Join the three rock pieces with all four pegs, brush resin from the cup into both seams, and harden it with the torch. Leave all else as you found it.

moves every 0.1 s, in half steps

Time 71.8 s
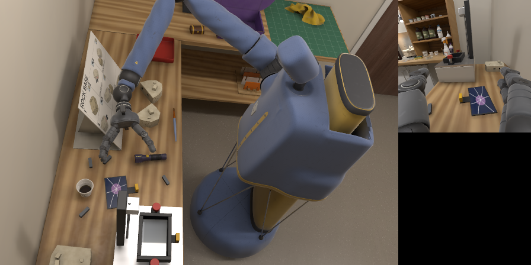C551 R489779437519507402403518482152t500408677i515590678m485590678e520708597

R502498498
R502496498
R502492498e498500502
R500486498e498492500
R501478496e498486500
R503472496e498480502
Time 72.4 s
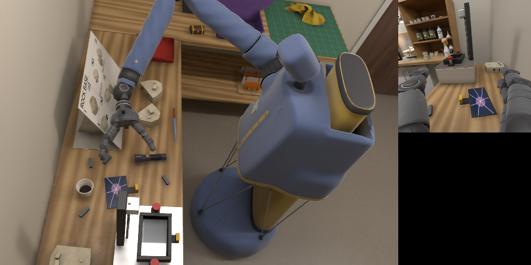C551 R489776437519507402403518482152t500408677i515590678m485590678e520705597

R502466498e498472502
R502460498e498468502
R502454498e500464502
R502448498e501460504
R502448498e501460504
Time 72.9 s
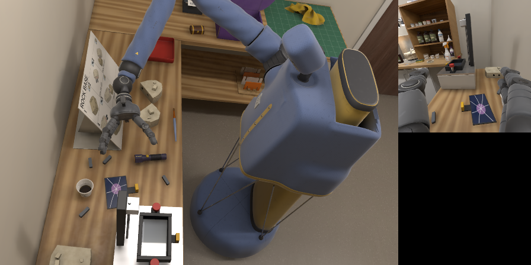C551 R489766437519507402403518482152t500408677i515590678m485590678e521694598

R500454498e500464502
R500460498e498468502
R503460496e498468502
R503458496e498466502
R502458498e498466502
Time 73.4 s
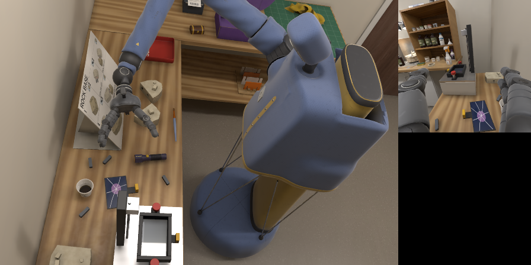C551 R489753437519507402403518482152t500408677i515590678m485590678e521683598

R502456498e498464502
R502456498e498464502
R503454496e498462502
R503454496e498462502
R502452498e500462502
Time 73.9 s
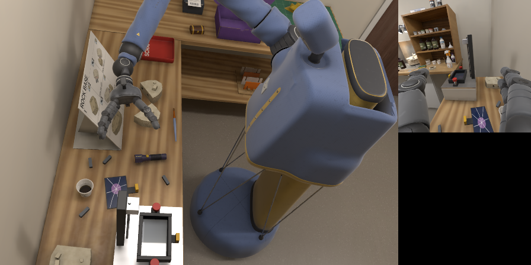C551 R489741437519507402403518482152t500408677i515590678m485590678e521671598

R500458498e498468502
R500462498e498468502
R503462496e498468502
R503460496e498468502
R503458496e498466502
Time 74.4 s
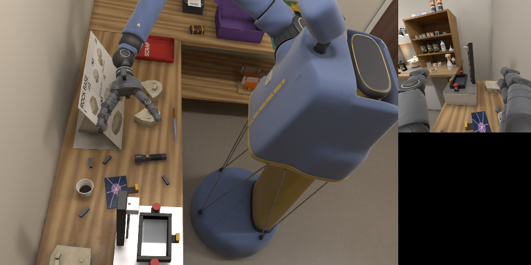C551 R489730437519507402403518482152t500408677i515590678m485590678e521660598

R502454498e500462502
R502456498e500464502
R502458498e499468504
R503462496e498470502
R503462496e498470502
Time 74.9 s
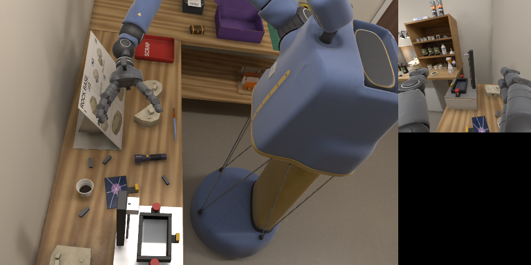C551 R489719437519507402403518482152t500408677i515590678m485590678e521649598

R503462496e498470502
R502460498e497468504
R502458498e498466502
R500454498e500464502
R501458496e500468502
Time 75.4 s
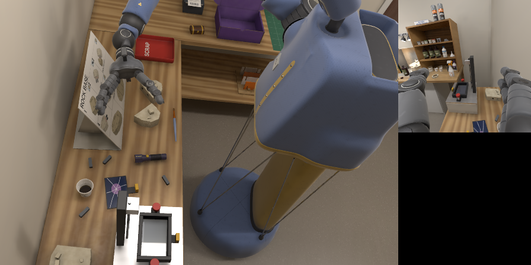C551 R489709437519507402403518482152t500408677i515590678m485590678e521638598

R503464496e498472502
R503464496e498472502
R503462496e497470504
R502458498e497466504
R502454498e498462502
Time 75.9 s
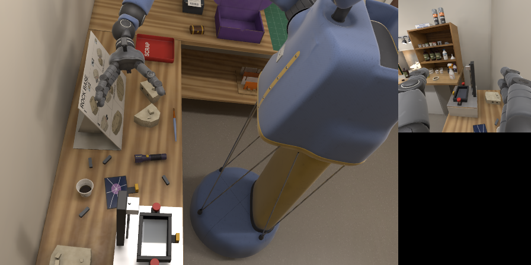C551 R489698437519507402403518482152t500408677i515590678m485590678e521628598

R503454496e498462502
R503454496e498462502
R503454496e500462502
R503458496e500466502
R503462496e497470504
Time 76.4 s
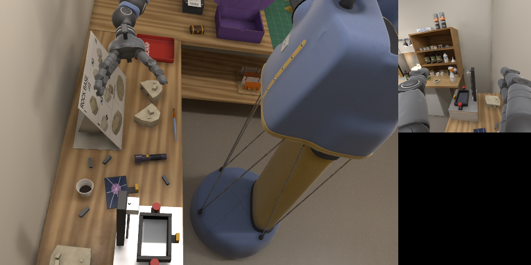C551 R489687437519507402403518482152t500408677i515590678m485590678e521616598

R502464498e496470501
R502468498e496470501
R503474496e496478501
R503480496e498488502
R503486496e499496504
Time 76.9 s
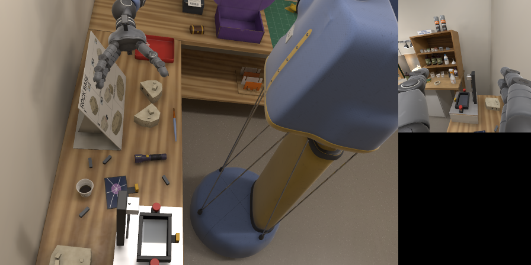C551 R489680437519507402403518482152t500408677i515590678m485590678e520608597

hold
hold
hold
B499503501
B497511504
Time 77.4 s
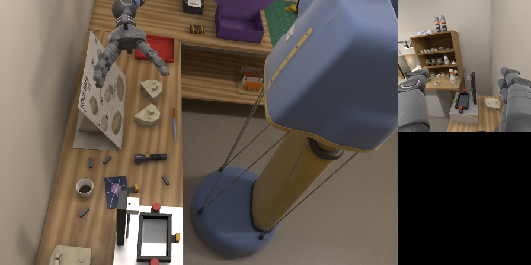C551 R489679437519507402403518482152t500408677i515590678m485590678e520608597

B495521508
B492532512
B489543516
B487551519
B486557521
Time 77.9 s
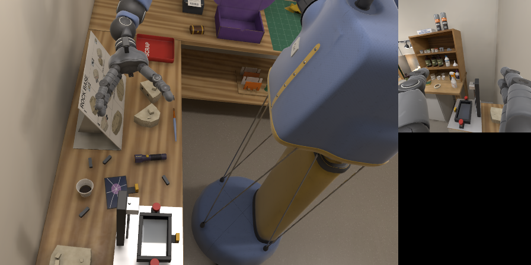C551 R495679408524507403404518477152t500408677i515590678m485590678e517608570

B484561523
B483564524
B484563524
B485560523
B486555521
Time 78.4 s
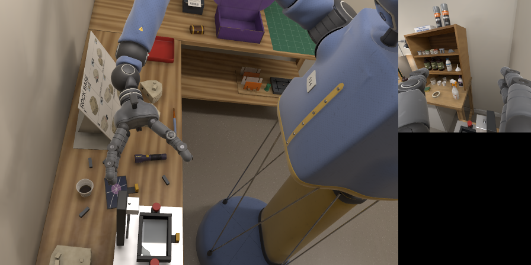C551 R508679361532507406407518469152t500408677i515590678m485590678e516608525

B487549518
B490540515
B493530511
B495518507
B498507503
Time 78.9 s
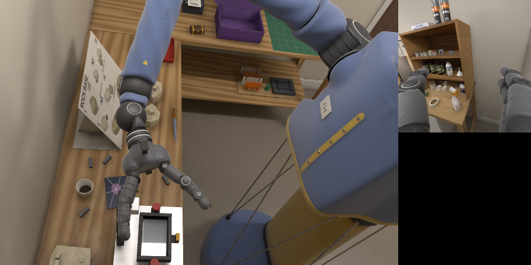C551 R517679333537507407408518465152t500408677i515590678m485590678e518608499

hold
hold
hold
hold
hold
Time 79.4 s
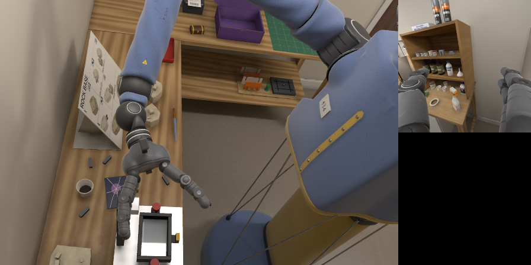C551 R517679335537507407408518465152t500408677i515590678m485590678e517608498

hold
hold
hold
hold
E497501
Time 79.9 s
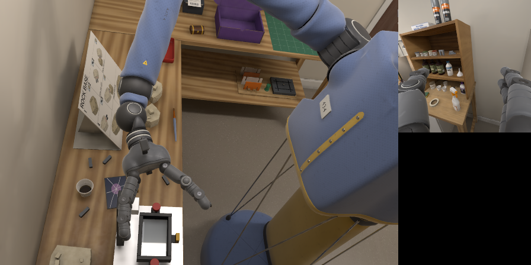C551 R517679334537507407408518465152t500408677i515590678m485590678e517608498

E479505
E449513
E415521
E390527
E379530
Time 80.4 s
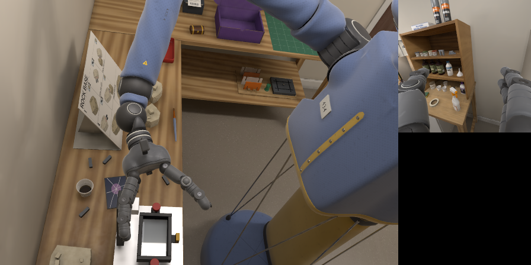C551 R517679334537507407408518465152t500408677i515590678m485590678e517608498

E386528
E410522
E445514
hold
hold
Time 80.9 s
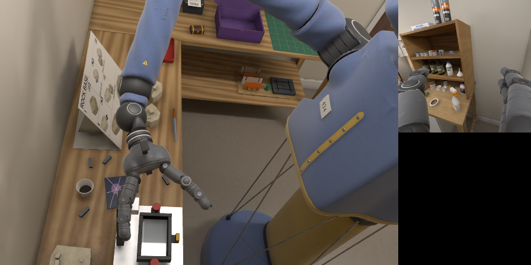C551 R517679334537507407408518465152t500408677i515590678m485590678e517608498

hold
hold
hold
hold
R503478501503502501500t500505500i500495500m500495500
R504462509509506501500t500512500i500488500m500488500
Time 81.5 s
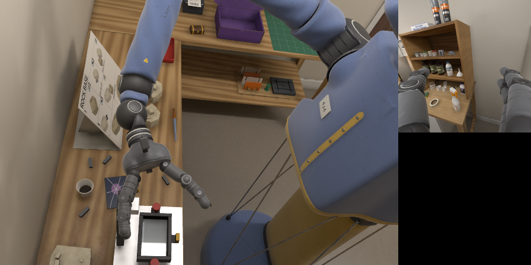C551 R517676335536508407408519466152t500411677i515587679m485587679e518606499

R505482533523516504500t500510500i500492500m500492500e537446558
R505518554539526506500t500507502i500495501m500495501e548448586
R504536568546530507500t500498499i500499499m500499499e554444584
R502540568549532508500t500500499i500498499m500498499e555434560
R502542562551532509500e551434540
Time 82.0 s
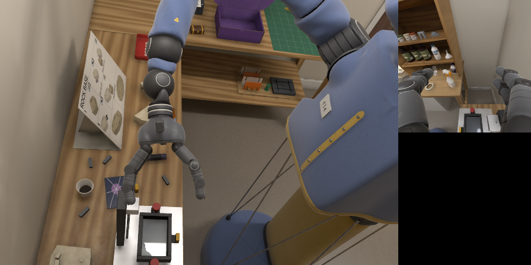C551 R517682349514538409402521494138t500418677i515579678m485579678e531591516

R503542559551532509500t500508501i500494501m500494501e551426514
R503542559551532509500t500521503i500484503m500484503e543430495
R505540559551532509500t500500499i500501500m500501500e543420467
R503542561552532507500t500494499i500505499m500505499e534424445
R503544561552532507500t500489498e525432429
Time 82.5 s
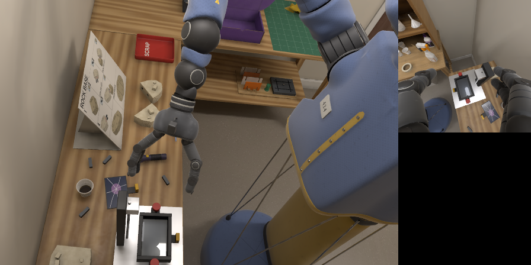C551 R516697369484577439406507533130t500423677i515576679m485576679e542572514

R503546561551534507500e523428404
R501550566548536506500e522432390
R501554571540536503500e497474419
R501558577530538500500e482504447
R499562582518538497500e468534489
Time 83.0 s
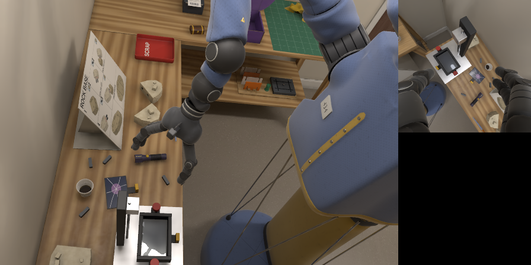C551 R515712391468592476422488561134t500421677i515578678m485578678e544562495

R498562585508538494500e459556526
R498564585501538493500e454578556
R500562584498536494500e458586571
R502562584496536495500e468582574
R501562582496536495500e472592585
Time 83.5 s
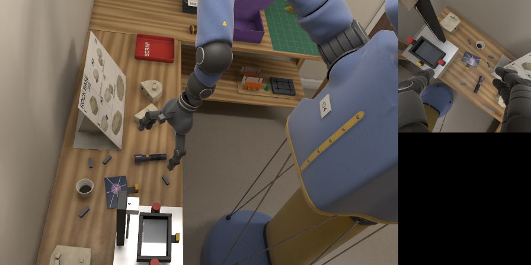C551 R514727413467593485444493582134t500421677i515578678m485578678e534581510

R499562582496536495500e480596588
R498562585495536498500e486606597
R498560585495536498500e496602595
R499560587495536498500e505610597
R498558585496536500500e513596590
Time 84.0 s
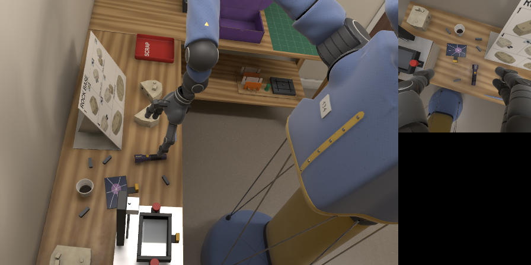C551 R513746439466594492478501597134t500421677i515578678m485578678e532608535

R500560584496536500500e520596587
R499560582498536501500e523596582
R500560584498538501500e527574567
R498558585501538502500e525552550
R497558583503536503500e522544543
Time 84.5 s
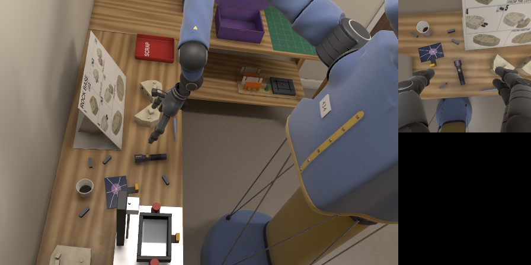C551 R512761460465594500509503600134t500421677i515578678m485578678e537629554

R497558583503536503500e519544536
R499560582504538505500e521562541
R500560584504538505500e528576547
R498560585503538503500
R497558583503538503500
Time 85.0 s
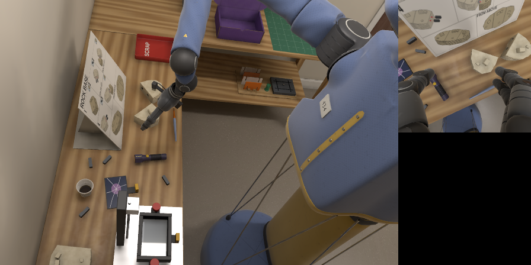C551 R511780487466593516546501589134t500421677i515578678m485578678e543644564

R498556581504536505500
R500552574505532502500
R499542561505528502500e511524511
R500534537503518503500e504520505
R502528516501508502500e504516505
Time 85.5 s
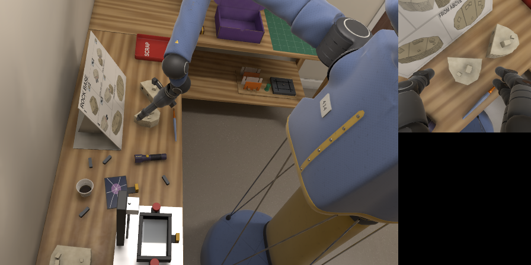C551 R510793503469591527566500575134t500421677i515578678m485578678e546651568

R504516505e503512507
Re503504507
hold
hold
hold
hold
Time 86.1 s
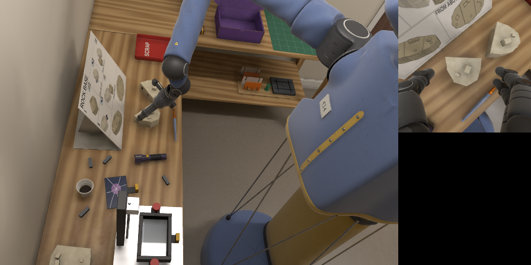C551 R510794503470591527566500575134t500421677i515578678m485578678e546653568

R503494497
R502494495
R502494495
hold
hold
hold
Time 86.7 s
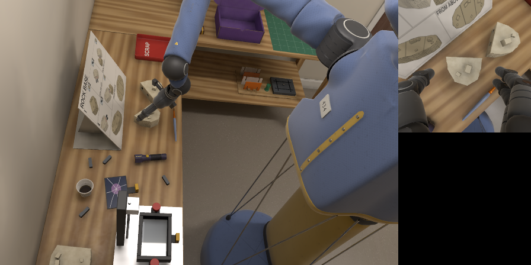C551 R510794503470591527566500575134t500421677i515578678m485578678e546652567

R495518504e515530515
R489542509500498500500t500505500i500496500m500496500e523554525
R485556515500496500500t500506500i500495500m500495500e529564523
R483558516501496502500e532570526
R486548512i500496500m500496500e526554522
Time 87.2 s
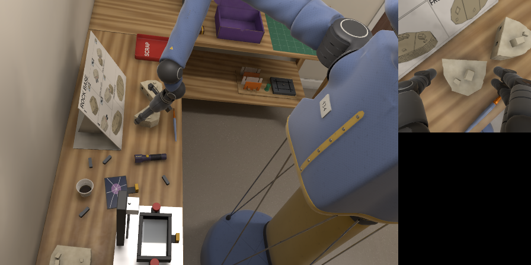C551 R506805506469591527565500576125t500426677i515574678m485573678e550665571

R492532507t500501500
R496512502t500501500
Rt500502501i500497501m500497501
Rt500501500i500499500m500499500
Rt500503500i500496500m500496500
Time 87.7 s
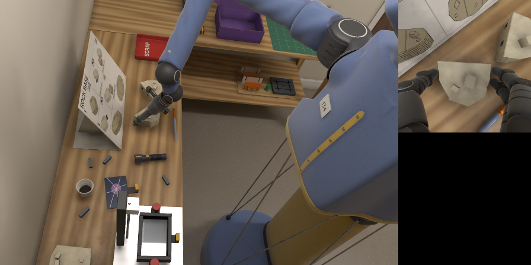C551 R505809507469591526564500576119t500428677i515570679m485570679e551668572

Ri500498500m500498500
Rt500509500i500490500m500490500
Rt500510500i500489500m500489500
Rt500509500i500489500m500489500
Rt500503500i500501500m500496500
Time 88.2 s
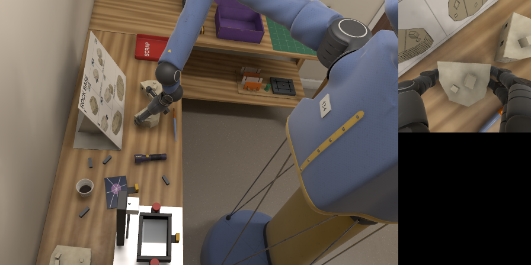C551 R505810507468591526564500576101t500437677i515561678m485559678e551668572

Rt500496500i500499500m500499500
Rt500503500i500494500m500495500
Rt500510501i500488500m500491500
Rt500515500i500487500m500488500
hold
Rt500518499i500484499m500485499
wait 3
R504474500
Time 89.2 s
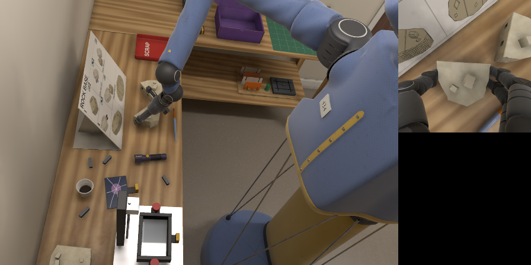C551 R505810507468591526564500576098t500437677i515559678m485555678e551668572

R511452506500502500500
R532446526500508500500
R556448548499514498500
R571450562499518498500
R572452566499520498500e575476558
